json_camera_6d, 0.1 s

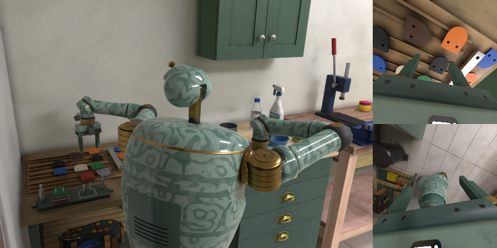R 291 203 1351, -2 94 33, 87 18 -46, 110. L -468 113 1576, -3 95 31, 79 -17 59, 69. Base. Camera 1564, 2 -94 -33
{"right": {"position": [0.291, 0.203, 1.351], "rotation": [0.490, -0.274, 0.828, 0.872, 0.181, -0.456], "gripper": 0.110}, "left": {"position": [-0.468, 0.113, 1.576], "rotation": [-0.617, -0.264, 0.742, 0.787, -0.171, 0.593], "gripper": 0.069}, "base": [0.000, 0.000, 0.000]}

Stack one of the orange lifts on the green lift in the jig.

{"right": {"position": [0.291, 0.203, 1.351], "rotation": [0.490, -0.274, 0.828, 0.872, 0.181, -0.456], "gripper": 0.110}, "left": {"position": [-0.467, 0.102, 1.620], "rotation": [-0.478, -0.300, 0.825, 0.878, -0.129, 0.462], "gripper": 0.069}, "base": [0.000, 0.000, 0.000]}
